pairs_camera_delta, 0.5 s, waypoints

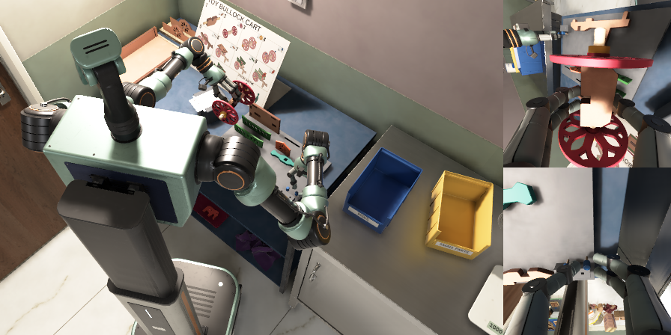R 168 76 1521, -14 68 72, 76 55 -36, 18, tips 0 -18 145, 12 17 146, -12 17 146. L -66 -249 1579, 61 70 38, -59 9 80, 42, tips 0 44 146, 12 -15 146, -12 -15 146. Base. Camera 1367, 0 -56 -83

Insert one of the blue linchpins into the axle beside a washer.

R: position x=-2 y=+9 z=+9 grip=+1 index index_x=+0 index_y=+0 index_z=+0 middle middle_x=+0 middle_y=+0 middle_z=+0 | L: position x=+0 y=+0 z=+0 grip=-15 thumb thumb_x=+0 thumb_y=-23 thumb_z=-4 index index_x=+0 index_y=+17 index_z=-7 middle middle_x=+0 middle_y=+17 middle_z=-7 | base forward=+0 left=+0 turn_left=+0.0
